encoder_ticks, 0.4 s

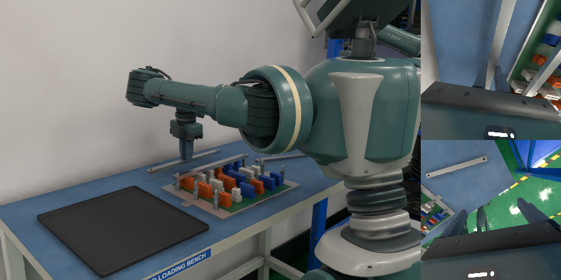R joints 120 74 -92 111 -71 112 -132, 363 -357 272, -1 0 -100, -13 -99 0, 110. L joints 95 34 -106 82 -84 77 -26, 533 183 52, 0 0 -100, -96 -28 0, 18. Torso joints 334. Base. Camera -597 690 483, 85 -45 -29, -46 -89 1
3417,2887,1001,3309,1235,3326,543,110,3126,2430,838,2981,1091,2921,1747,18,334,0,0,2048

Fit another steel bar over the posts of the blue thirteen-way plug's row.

3416,2889,1001,3311,1234,3324,543,110,3198,2480,843,3182,1105,2951,1890,0,335,0,0,2048
